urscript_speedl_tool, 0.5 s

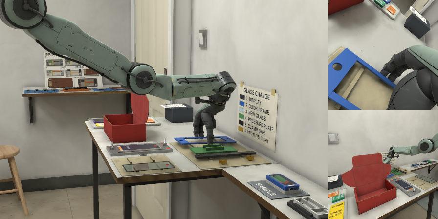R 161 421 1684, 0 100 0, -29 0 96, 90, tips 19 2 149, 31 110 150, 8 111 150, -13 49 71. Camera 1288, 0 18 98, 100 -1 0

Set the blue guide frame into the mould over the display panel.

speedl(in_tool([0.001, 0.000, -0.028, 0.00, 0.00, 0.00]), a=5)
rq_move(89)
set_thumb([0.000, 0.000, 0.000])
set_index([0.000, 0.000, 0.000])
set_middle([0.000, 0.000, 0.000])
set_ring([0.000, 0.004, -0.005])
